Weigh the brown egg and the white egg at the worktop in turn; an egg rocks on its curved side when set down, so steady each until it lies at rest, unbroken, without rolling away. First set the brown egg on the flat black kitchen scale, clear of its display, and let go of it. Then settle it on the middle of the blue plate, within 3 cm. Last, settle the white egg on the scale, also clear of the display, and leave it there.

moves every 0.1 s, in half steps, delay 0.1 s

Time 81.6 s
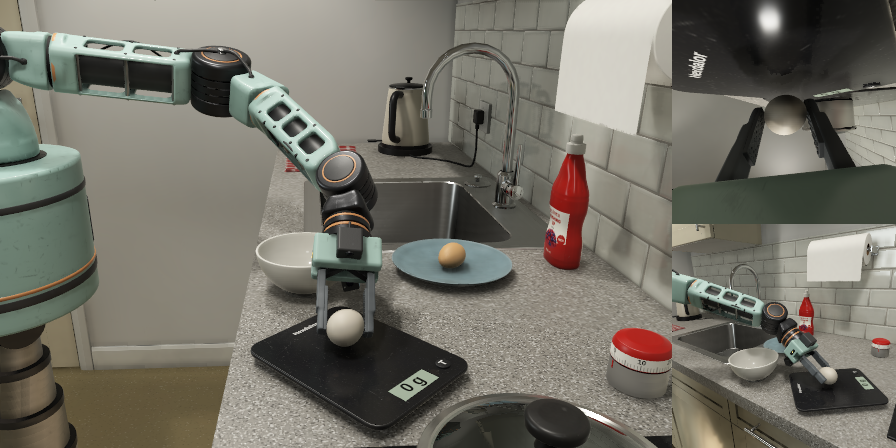C519 R503586398497556417599511503044e448520517

R498504498498498500500
hold
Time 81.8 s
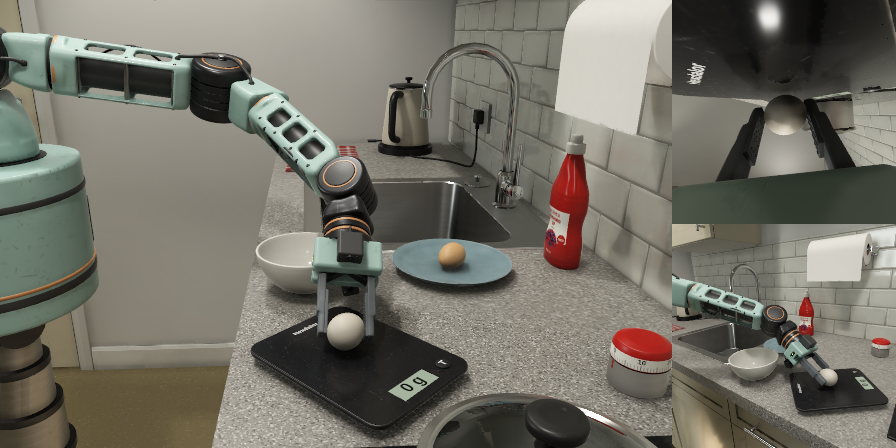C519 R503587398497555417599511504044e448523517

hold
hold
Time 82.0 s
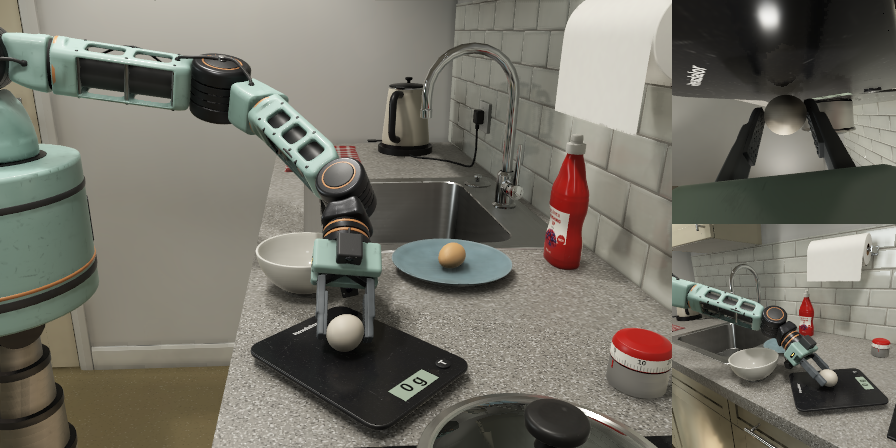C519 R502587397497555417599511504044e448524517

R500500500
R500504500
R500508500e500516496
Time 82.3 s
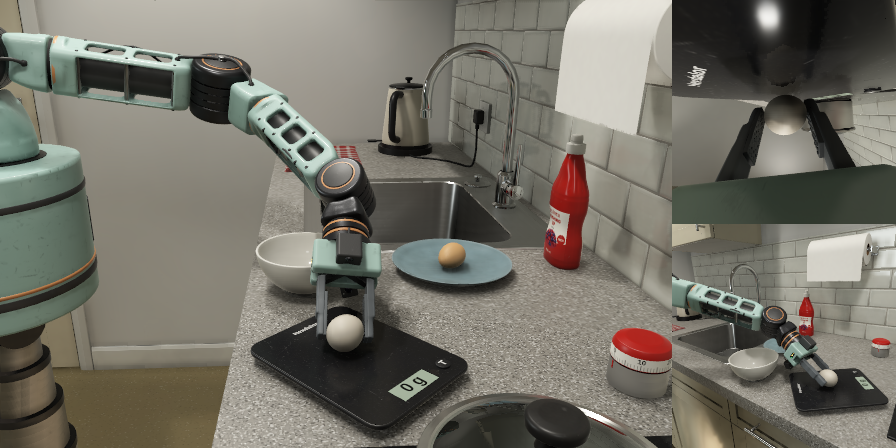C519 R502587397497555417599511504044e448524517

R500510500e498522498
R500510500e498522498
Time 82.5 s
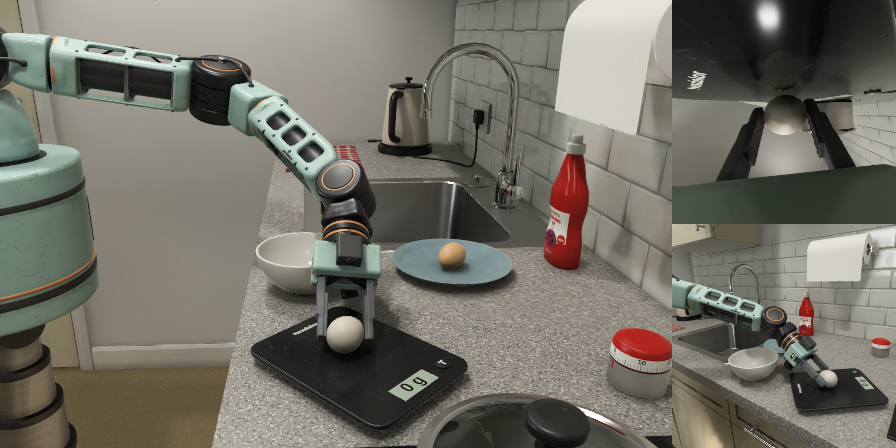C519 R502588397497555417599511504044e448524517

R500510500e496516502
R498508500e498512500
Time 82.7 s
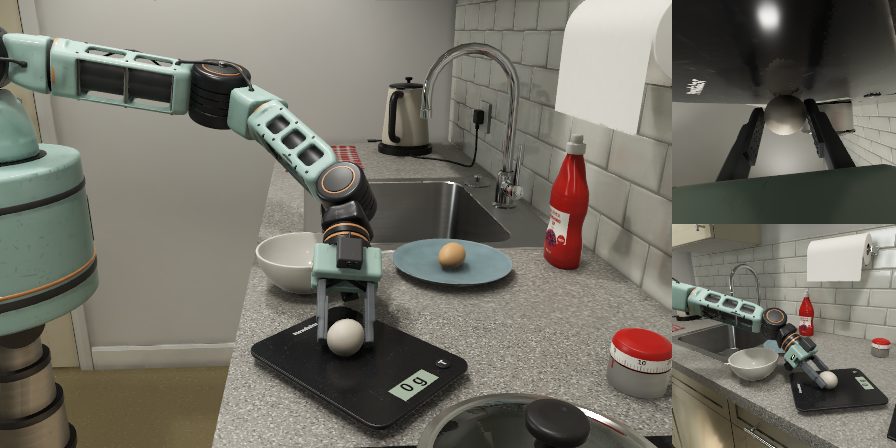C519 R503589397497555417599511504044e447526517

R500498500e502496498
Re502494498
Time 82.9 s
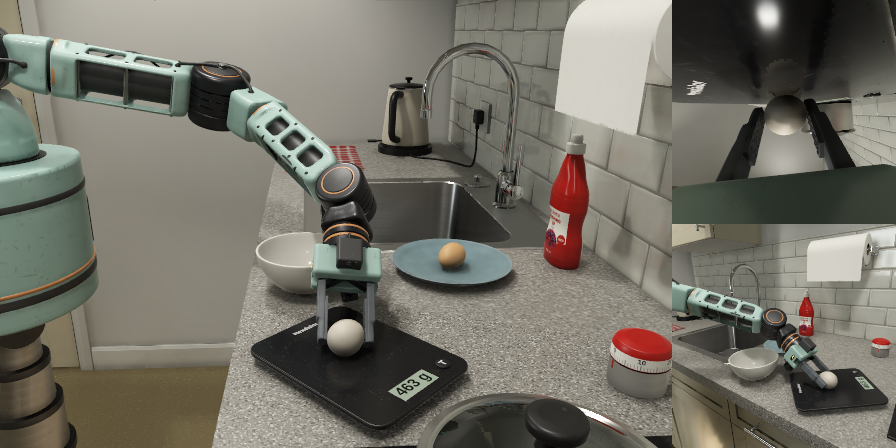C519 R503589398498555416599511504044e447527517

hold
hold
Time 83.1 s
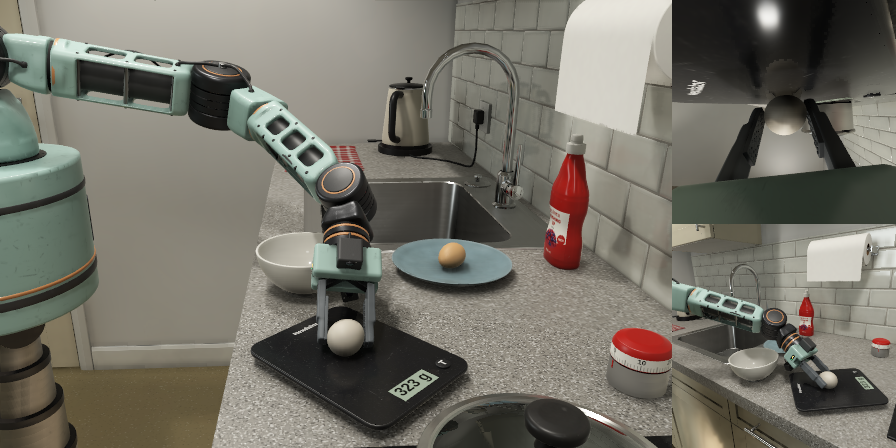C519 R503589398497555417599511504044e447527517

hold
hold
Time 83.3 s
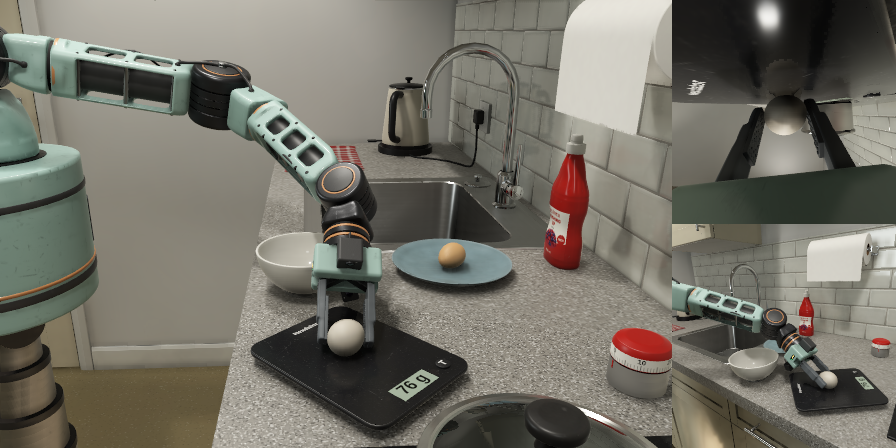C519 R503589398497555417599511504044e447527517

R498500500500500500503
hold
